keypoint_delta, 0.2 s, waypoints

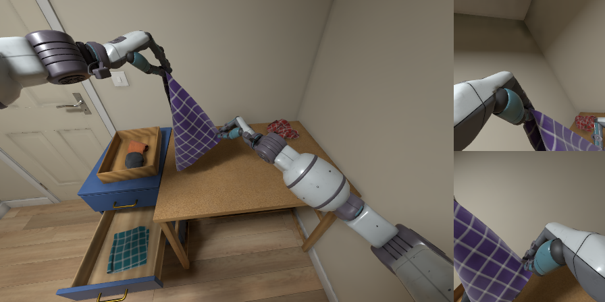R -25 433 608, -80 52 30, 13 -33 94, 0, tips 20 49 154, 32 62 155, 6 60 154. L -195 163 582, 45 70 56, -35 71 -61, 0, tips 16 -49 154, 26 -61 154, 6 -63 156. Base. Head -7 41. Camera 1506, 0 66 75, 100 0 0

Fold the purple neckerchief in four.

R523477508513519498511514506t504527489i497480492m501492496 L500512483484504506482505508t508470488i502516493m501511494 B500500500
